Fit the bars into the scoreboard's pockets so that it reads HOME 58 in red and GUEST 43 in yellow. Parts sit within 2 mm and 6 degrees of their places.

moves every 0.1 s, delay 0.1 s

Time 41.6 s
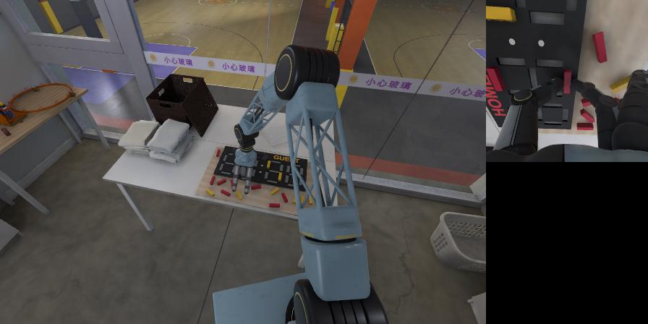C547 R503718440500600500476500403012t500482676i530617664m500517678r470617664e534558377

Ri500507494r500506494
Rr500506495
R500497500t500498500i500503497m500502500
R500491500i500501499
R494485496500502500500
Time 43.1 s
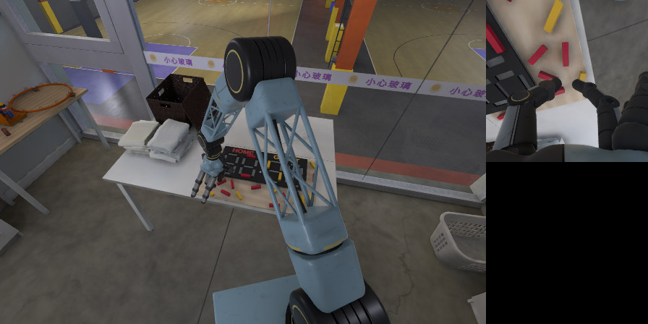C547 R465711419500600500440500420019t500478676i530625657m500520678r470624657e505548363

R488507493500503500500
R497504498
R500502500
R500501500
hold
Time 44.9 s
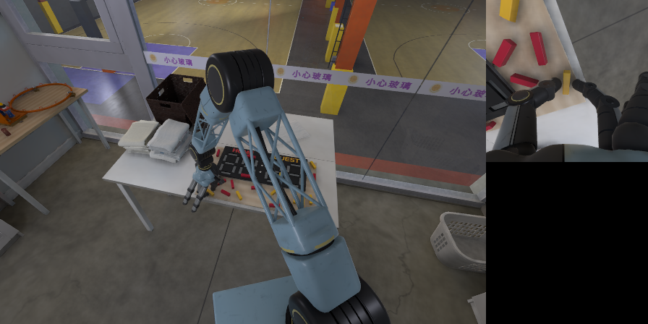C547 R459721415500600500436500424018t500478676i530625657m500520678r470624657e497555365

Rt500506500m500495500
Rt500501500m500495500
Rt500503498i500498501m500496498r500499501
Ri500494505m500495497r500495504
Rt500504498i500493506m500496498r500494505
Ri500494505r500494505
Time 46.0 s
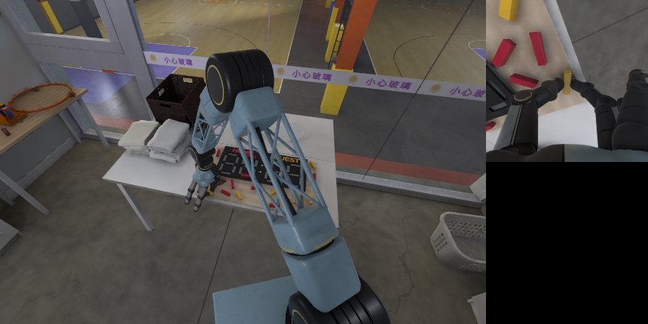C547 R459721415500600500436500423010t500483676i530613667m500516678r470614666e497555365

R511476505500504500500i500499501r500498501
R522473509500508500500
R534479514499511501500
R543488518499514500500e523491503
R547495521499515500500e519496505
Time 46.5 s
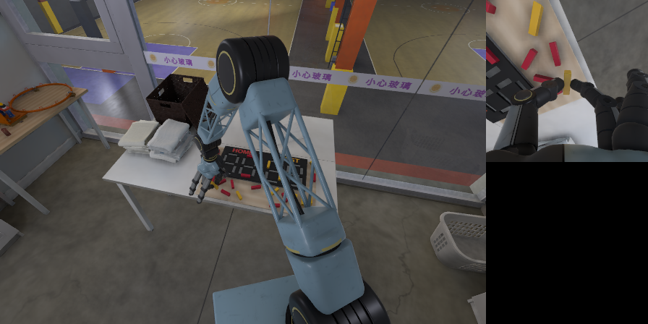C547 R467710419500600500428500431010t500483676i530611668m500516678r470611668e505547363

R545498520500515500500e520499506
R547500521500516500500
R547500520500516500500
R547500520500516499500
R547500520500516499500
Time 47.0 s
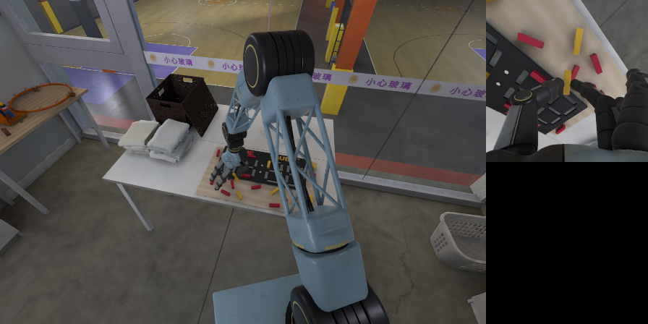C547 R492708430499600500411499455010t500483676i530611668m500516678r470611668e517546366

R546501520500515500500
R546500520501515500500
R547499520501515499500e517505507
R547499520500516499500e516506508
R546500520500516500500e517508509
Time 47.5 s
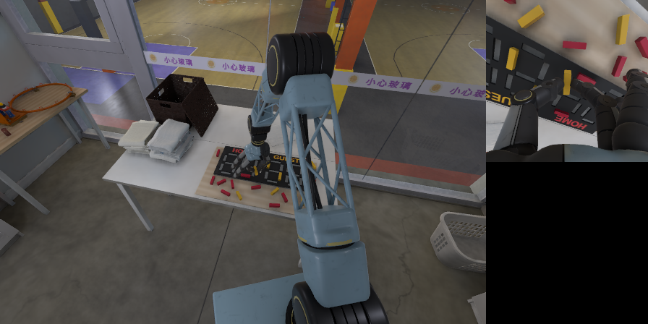C547 R518708441500600500401500483010t500483676i530611668m500516678r470611668e528548370

R547501520500515500500e519509509
R546502520500515500500e519511509
R544504520501515500500
R537507516501513499500
R529509512500510499500
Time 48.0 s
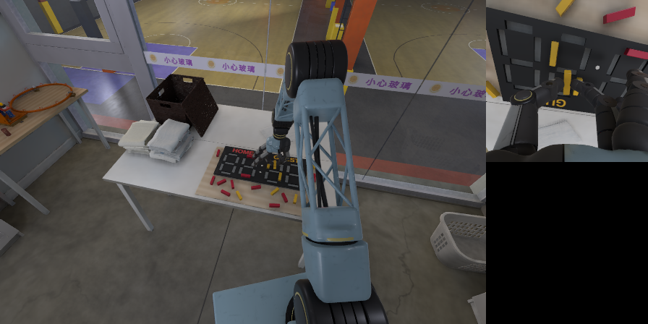C547 R543710452500600500401500512010t500483676i530611668m500516678r470611668e539554375

R516509507500505500500
R507508503
R502504501
R500502500
R500501499500501500500
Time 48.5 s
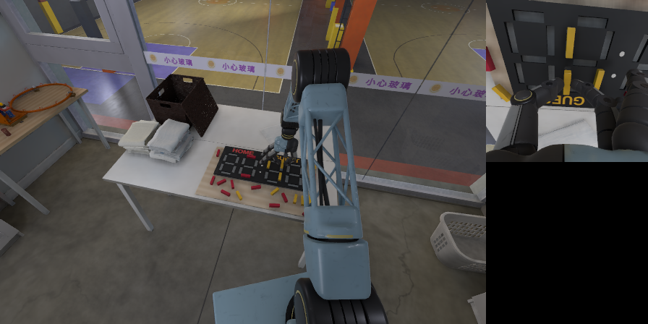C547 R551714455500600500402500522010t500483676i530611668m500516678r470611668e543559379

hold
hold
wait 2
R500504500
R499508499
R499509499
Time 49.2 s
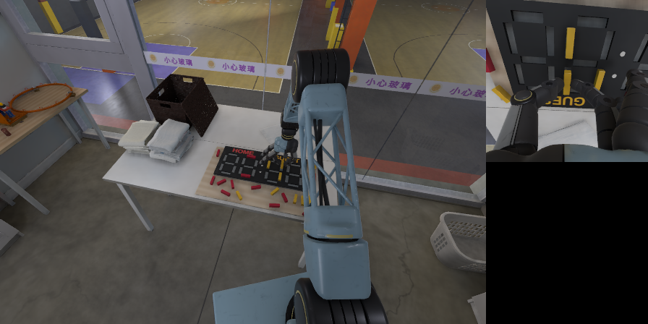C547 R551714455500600500403500522010t500483676i530611668m500516678r470611668e542559379

R500507500
R500505500
R500504500
hold
hold
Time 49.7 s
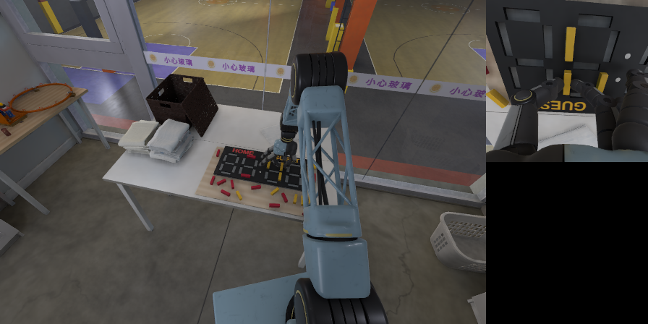C547 R551718455500600500403500522010t500483676i530611668m500516678r470611668e543562380

hold
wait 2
Rt500501500m500498499
Rt500499500m500499500
Rm500501500
Rt500499500m500501500
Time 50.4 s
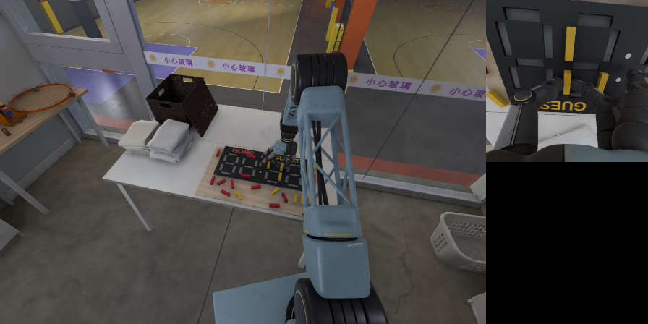C547 R551718455500600500403500522011t500482676i530611668m500516678r470611668e543562380

Rt500499500m500502500
Rt500498500
hold
Ri500507495m500501500r500507495
R500497500t500498500i500510492m500502500r500510493
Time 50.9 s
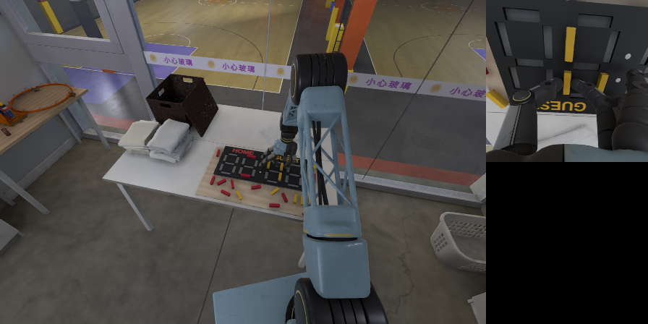C547 R551718455500600500403500522015t500480676i530611668m500518678r470611668e543562380

R500491500t500498500i500511492m500502500r500511492
R506485497i500508494r500507494
R516481494i500505496r500504496
R527484489r500502498
R537490485r500505496
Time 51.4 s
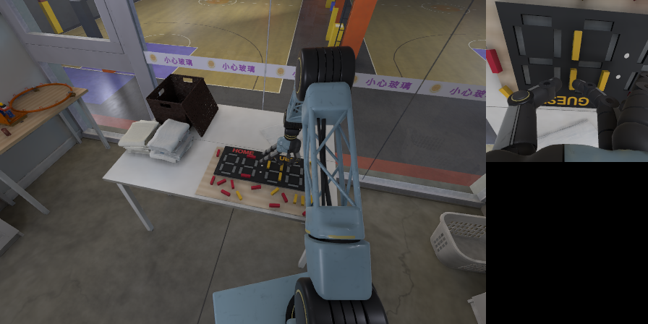C547 R555712453500600500403500522019t500478676i530624658m500520678r470620661e544557378

R544496482
R546498482500500500500e524493493
R545500482r500501499
R544502482
R540504483
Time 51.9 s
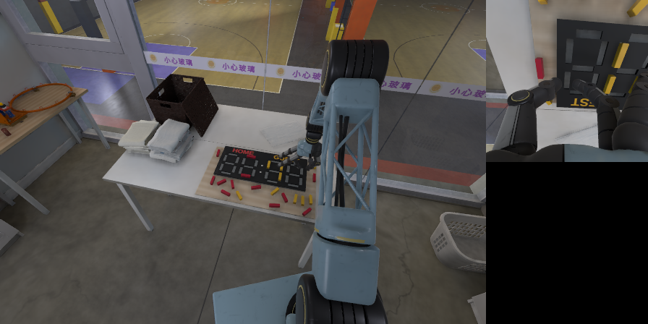C547 R579710444500600500402500522019t500478676i530624658m500520678r470625657e558552373

R533506486
R522507491
R511506495
R503504498
hold
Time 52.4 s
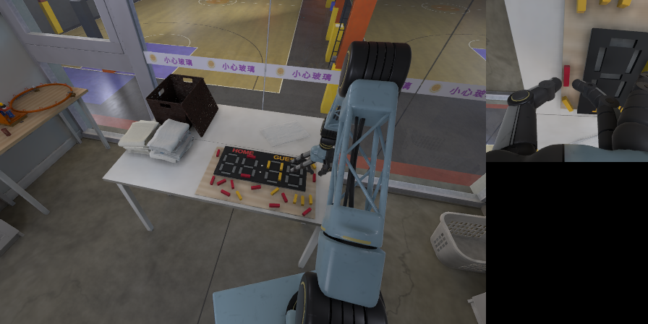C547 R592713438500600500402500522019t500478676i530624658m500520678r470625657e568553371

R500501500
hold
hold
R500500500500499500500
hold
R500500500500500500500
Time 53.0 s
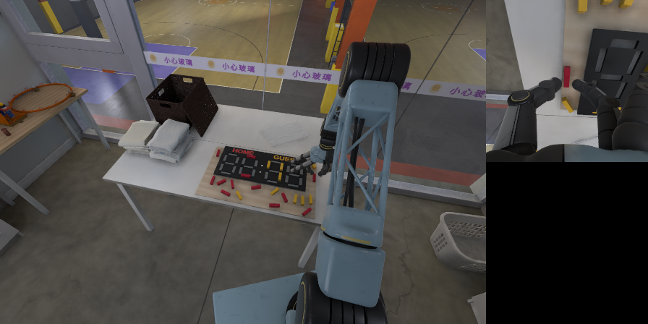C547 R592714438500600500402500521019t500478676i530624658m500520678r470625657e568553372

hold
R500502500
R500507500500499500500
R500511500
R500513500
R500512500
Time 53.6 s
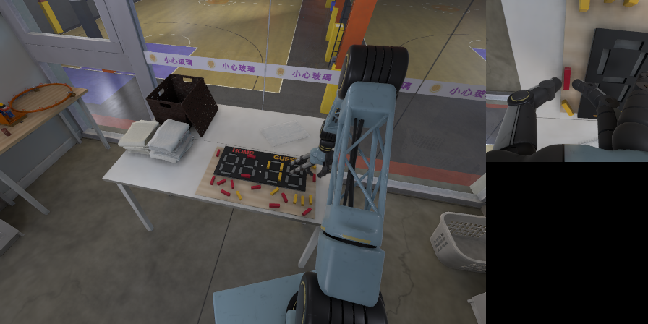C547 R592717438500600500402500521019t500478676i530624658m500520678r470625657e568555373

R500509500
R500505500
hold
hold
Rt500502500m500498500
R499500500t500506500m500494500
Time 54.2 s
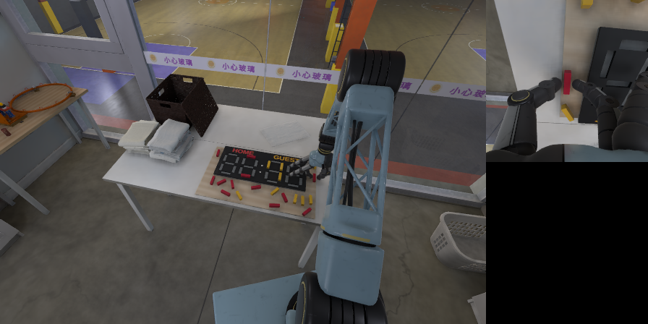C547 R592721438500600500402500521019t500478676i530624658m500520678r470625657e569558374

hold
R500501500t500506500m500494500
Rt500501500m500499500
Rt500503499i500499501m500495498r500497502
Ri500496503m500494497r500495505
Rt500504498i500495504m500493497r500493506
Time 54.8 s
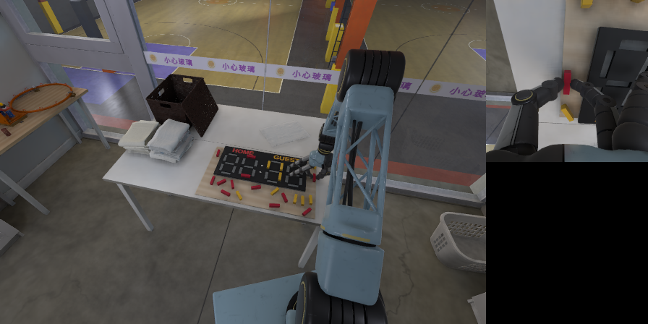C547 R592721438500600500402500521010t500483676i530624658m500516679r470624658e569558375

R500500500i500495504m500494498r500492506
Ri500493505
Ri500493505r500495503
R500498500i500494504r500496503
R500492500
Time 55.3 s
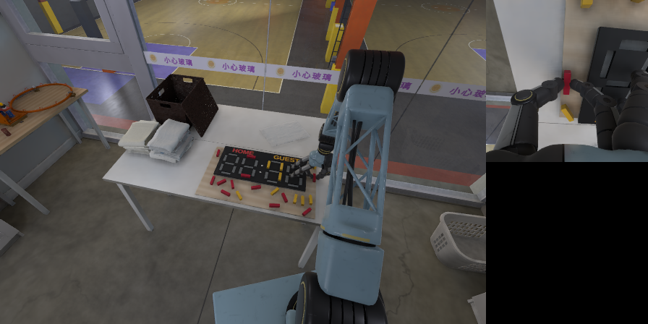C547 R592721438500600500402500521009t500483676i530615665m500515678r470614665e569558375

R498484501i500497502
R489476504
R478474507
R465480511e472489498
R457488514
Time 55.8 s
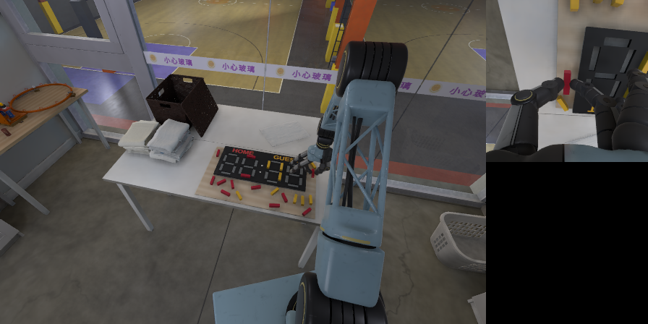C547 R587712440500600500402500521009t500483676i530611668m500515678r470611668e565552371

R452495517
R452498516
R452500516500501500500
R452500516
R452500516
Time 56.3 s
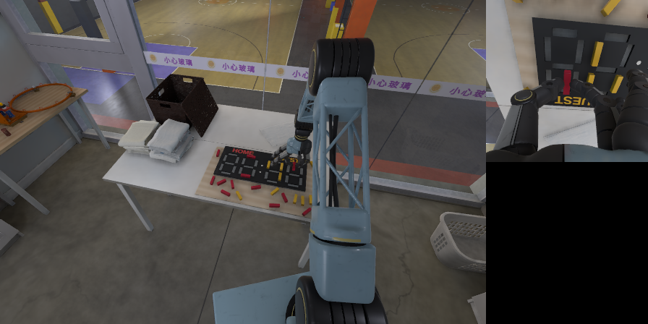C547 R562708448500600500402500521009t500483676i530611668m500515678r470611668e549552374

R452500516
R452500516
R453500516e470510504
R453502516
R454504515
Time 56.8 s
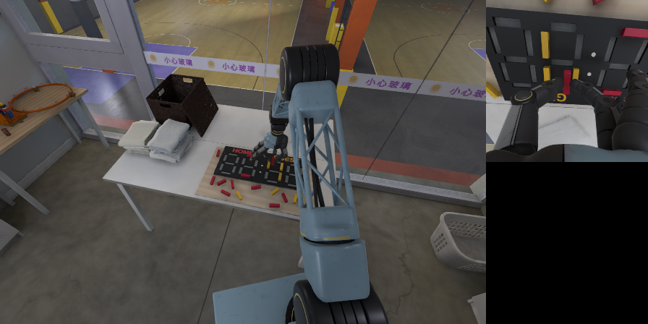C547 R536708457500600500402500522009t500483676i530610668m500515678r470611668e533557377

R462507513
R471510510501501501500
R483509506
R493507502
R498504501500500500500
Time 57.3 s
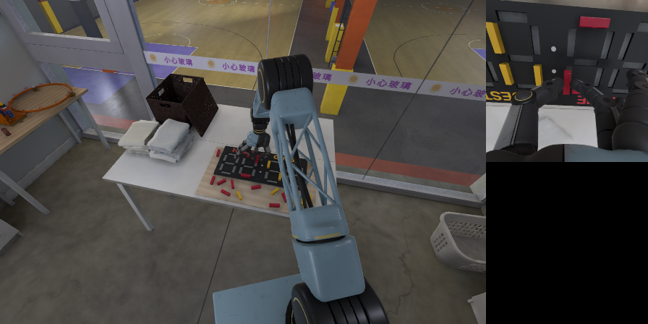C547 R518712463500600500403500523009t500483676i530610668m500515678r470611668e523564379

R500502500
hold
hold
hold
hold
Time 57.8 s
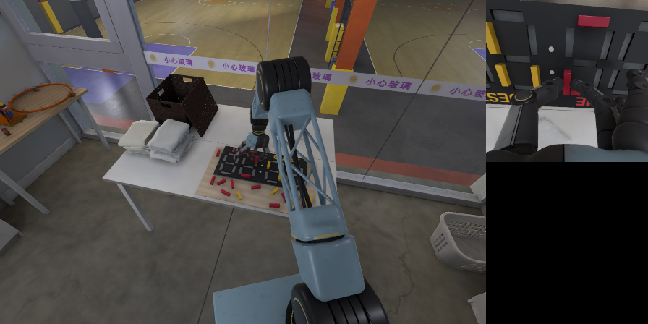C547 R517714463500600500403500523009t500483676i530610668m500515678r470611668e523565380

hold
R500504500
R499508500
R500510500
R500508500
R500506500
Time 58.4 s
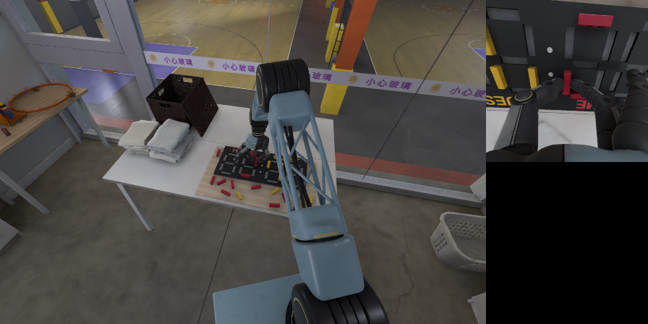C547 R517717463500600500403500523009t500483676i530610668m500515678r470611668e523566381

R500503500
R500501500
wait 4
Rt500502499m500497499
Rt500501500m500499500
Rt500499500m500501500
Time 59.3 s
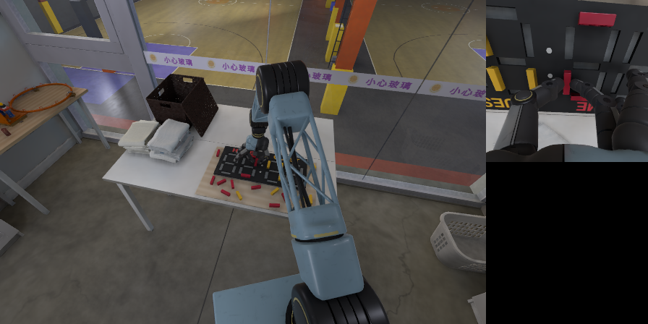C547 R517718463500600500403500523009t500483676i530610668m500515678r470611668e523568382

hold
Rt500499500m500501500
Rt500498500m500501500
Rt500497500i500504497m500503500r500504497
Ri500509494r500509494
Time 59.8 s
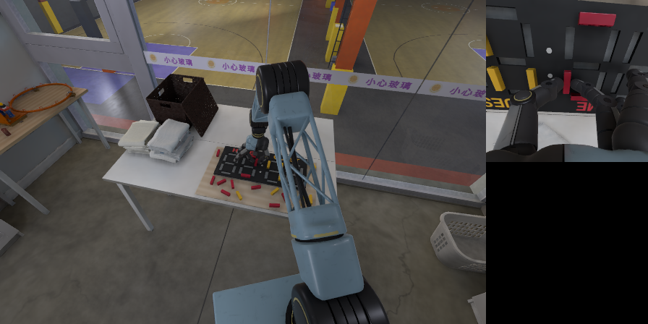C547 R517718463500600500403500523012t500481676i530610668m500517679r470611668e523568382

Ri500511492r500510492
Ri500509493r500509493
R500497500t500498500i500505495m500501500r500506495
R500491500i500503497
R496484497500502500500i500502498r500501499
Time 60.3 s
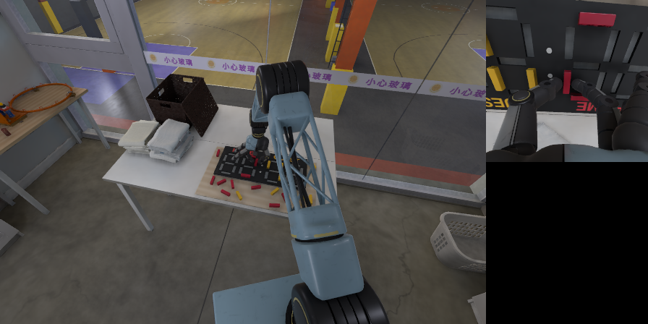C547 R517718463500600500403500523017t500479676i530622659m500519679r470623658e523567381

R489480491500506500500
R479483485500510500500i500501499
R472489481500513500500r500502498
R467495477500515499500
R466498476499516499500e467491485
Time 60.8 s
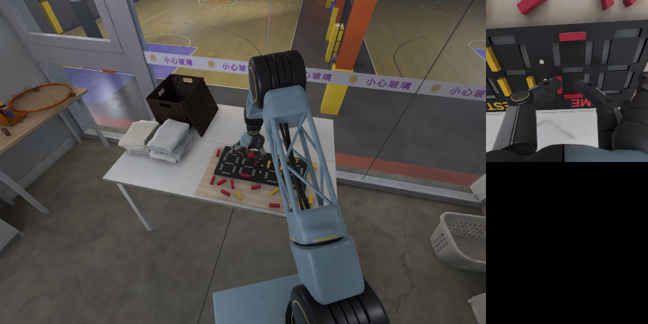C547 R509710458499600500407499536019t500477676i530624657m500520679r470623659e517559376

R466500475499516500500e468493485
R466500476500516500500
R466500476500516500500
R466500476500517500500
R467501476500516500500
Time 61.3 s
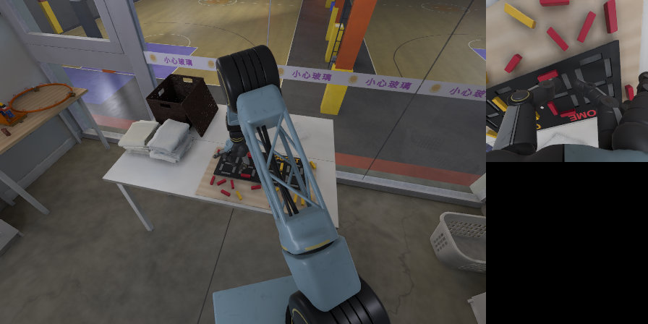C547 R490709445500600500422500563019t500477676i530624657m500520679r470623659e500555367

R467502476500516500500
R469504479500514500500
R475507483499511500500
R483508488499508501500
R492507494500504501500
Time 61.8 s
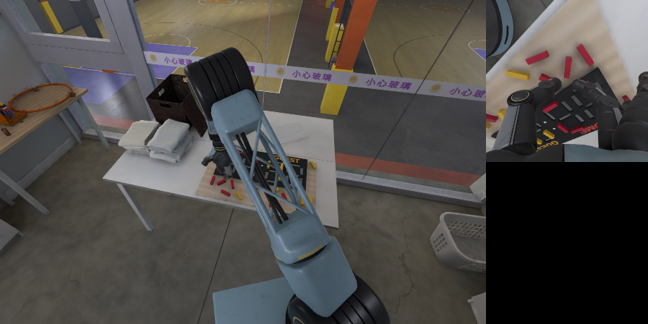C547 R474711433500600500443500582019t500477676i530624657m500520679r470623659e487554359

R498505498
R499503499500500500500
hold
hold
R501500500
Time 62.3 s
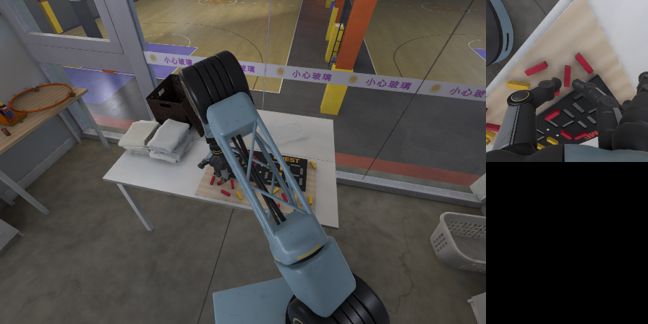C547 R471714431500600500446500584019t500477676i530624657m500520679r470623659e485556359

hold
hold
R500505500
R500510500
R500513501
R500512501
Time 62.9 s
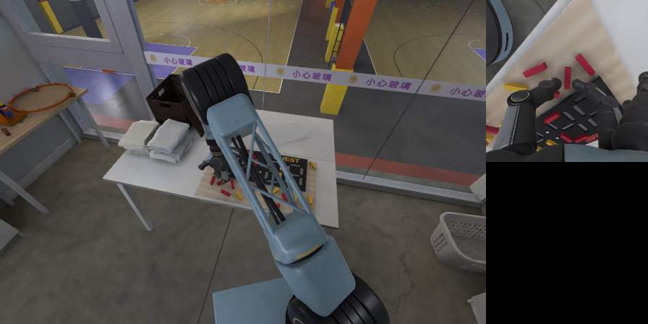C547 R472717431500600500446500584019t500477676i530624657m500520679r470623659e485557360

R500510500
R500507500
R500503500
R500501500
Rt500503500m500497500r500502498
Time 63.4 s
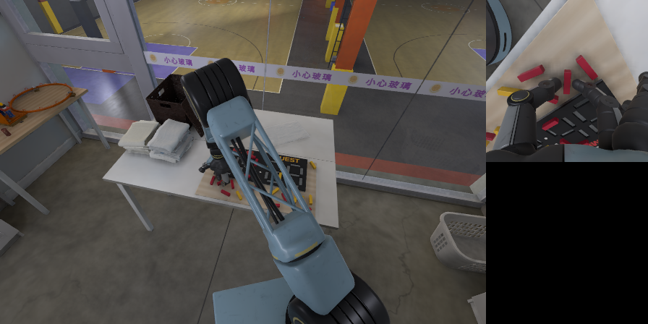C547 R471721431500600500446500584019t500477676i530624657m500520679r470623659e484560362

Rt500506500m500494500
R500500500m500494500
Rt500506500m500493500
Rt500501499m500497499
Rt500503498i500497503m500494497r500501499
Ri500496504r500498501
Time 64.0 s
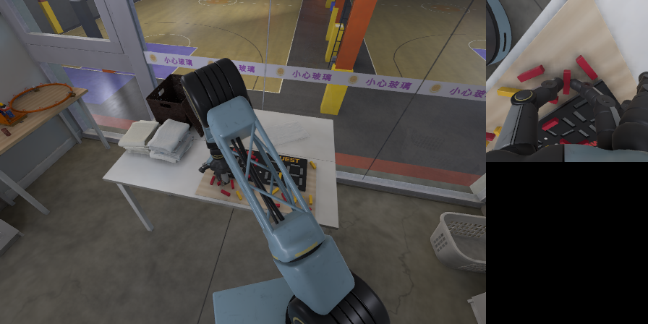C547 R471721431500600500446500584010t500482676i530624657m500515679r470622660e484560362

Rt500505499i500494505m500494498r500497502
Rt500505499i500492506r500498502
Ri500492506
Ri500494505r500502498
R500499500i500495504m500493498
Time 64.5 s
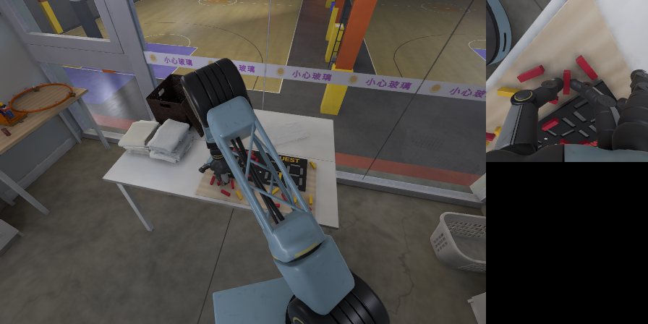C547 R471721431500600500446500584009t500482676i530615665m500515679r470616665e484560362

R500492500
R501484501e499491493
R505477506500497500500
R510476513500493500500
R516482520500488500500
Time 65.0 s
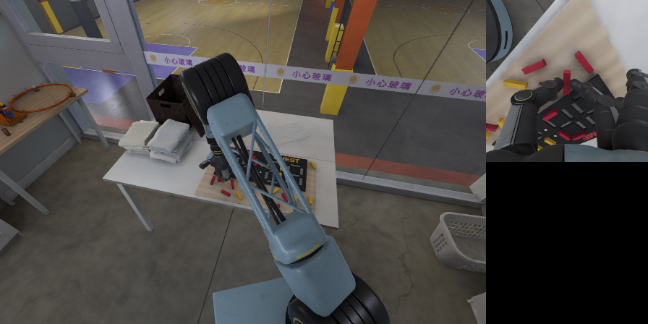C547 R473714433500600500443500582009t500482676i530611668m500514679r470611668e485557360

R520491525500485500500
R521497527499484500500
R522499527500484500500
R521500527500484500500
R521500528500485500500
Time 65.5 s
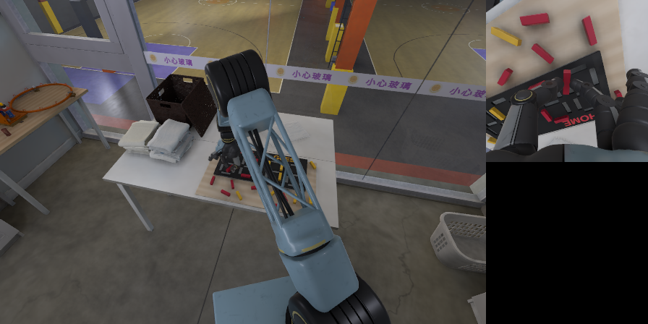C547 R483710447500600500422500563009t500482676i530611668m500514679r470611668e496557366

R521500527500484500500
R522500527501484500500
R521501527501485500500
R521504526501485500500e516515514
R517506522500487500500
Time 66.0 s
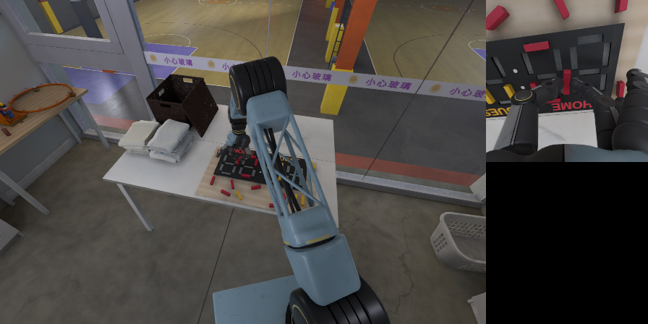C547 R495710462500600500407500537009t500482676i530611668m500514679r470611668e507564375

R513507516500490500500
R508507510501494500500
R504505504
R500503500
R499502500500500500500
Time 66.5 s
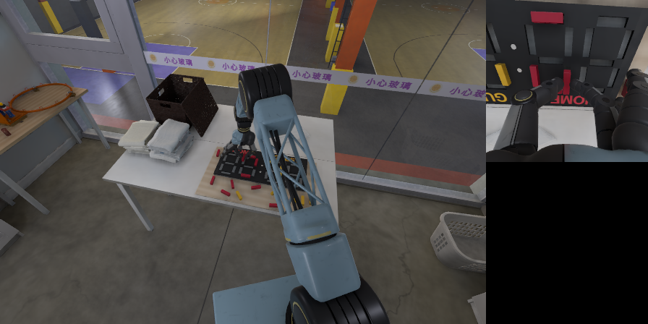C547 R500713468500600500403500524009t500482676i530611668m500514679r470611668e512570380

hold
hold
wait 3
R500504500
R500508500
R500509500
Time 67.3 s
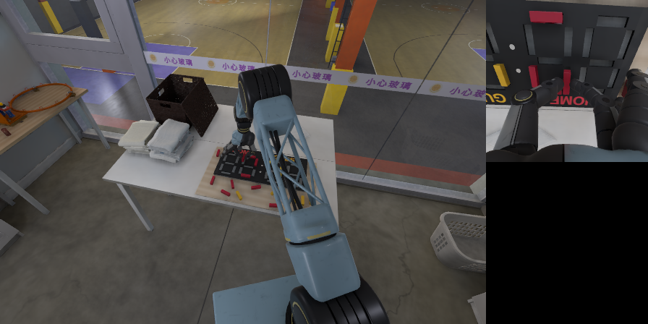C547 R500714468500600500403500524009t500482676i530611668m500514679r470611668e512570381

R500507500
R500505500
R500504500
hold
hold
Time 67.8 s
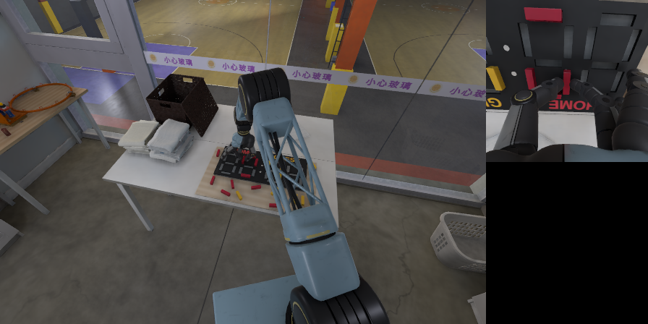C547 R500718468500600500403500524009t500482676i530611668m500514679r470611668e512573382

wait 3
Rt500502499m500497499r500503498
Rt500499500m500499500r500501500
Rm500501500
Rt500499500
Rt500499500m500501500r500498501
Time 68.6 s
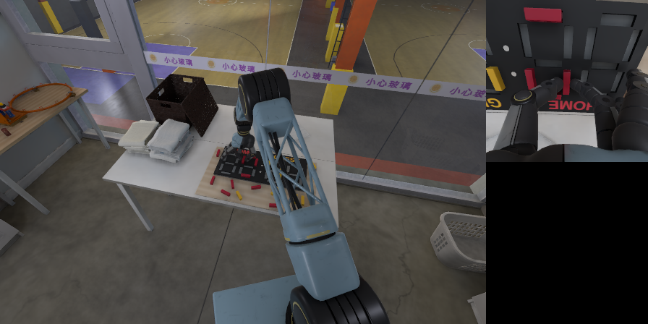C547 R500718468500600500403500524011t500481677i530611668m500515679r470611668e512573382

Rt500499500m500501500r500497502
Rt500496500m500504500r500497502
hold
Rt500499499i500506496m500503499r500507495
Ri500510493m500501499r500512491
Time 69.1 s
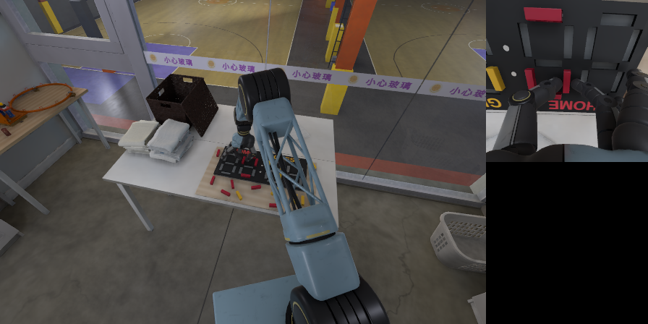C547 R500718468500600500403500524017t500478677i530611668m500519679r470609670e512573382

R500497500t500500499i500510492m500501499r500513490
R500491499t500499500i500507494r500509492
R496485496r500506495
R488480490i500505496
R478482482500499500500
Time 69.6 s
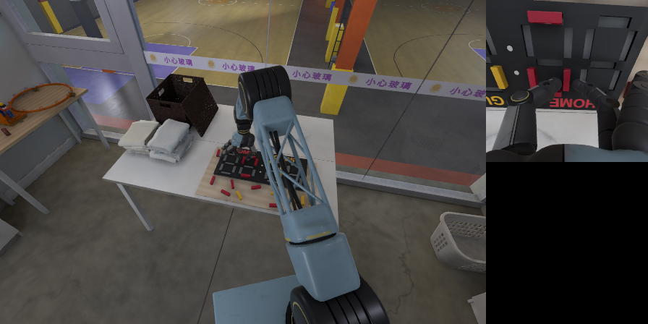C547 R499715467500600500403500524019t500478676i530621660m500520678r470623659e512570380

R471489475
R466496471499499500500
R464498470
R464499470500499500500
R465500470e475490483
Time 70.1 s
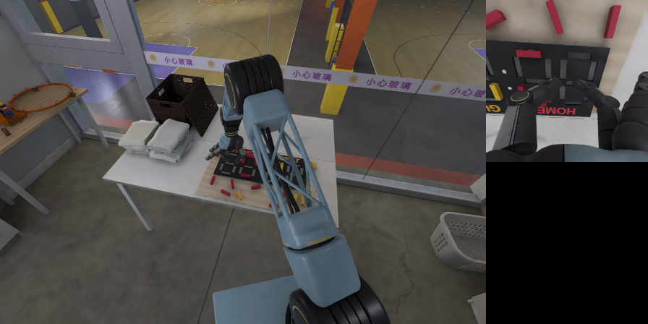C547 R483709454500600500403500523019t500478676i530624657m500520678r470625657e504561372

R465501470500499500500
R465503470
R469504473
R474506478499499500500
R482507485
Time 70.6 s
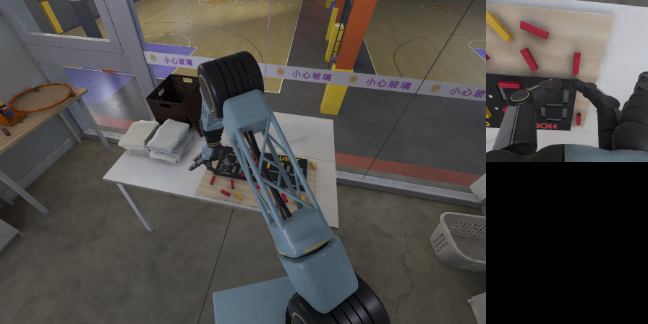C547 R465711438500600501402500522019t500478676i530624657m500520678r470625657e491557364

R491507493
R497505498
hold
R500501500
hold
